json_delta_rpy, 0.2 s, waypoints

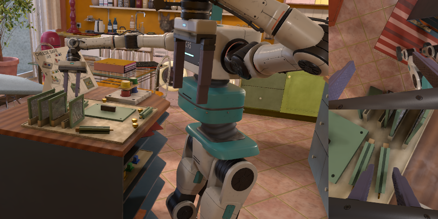R 535 -480 931, 13 48 -87, 96 -26 0, 41. L 310 370 1171, 0 0 -100, 0 -100 0, 128. Base. Camera 618 1008 1356, -34 -88 -32, -94 34 5

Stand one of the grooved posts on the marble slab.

{"right": {"position": {"x": -0.1, "y": -0.2, "z": -0.8}, "rotation": {"roll": -0.1, "pitch": -0.2, "yaw": 0.0}}, "left": {"position": {"x": 0.0, "y": 0.0, "z": -0.4}}}
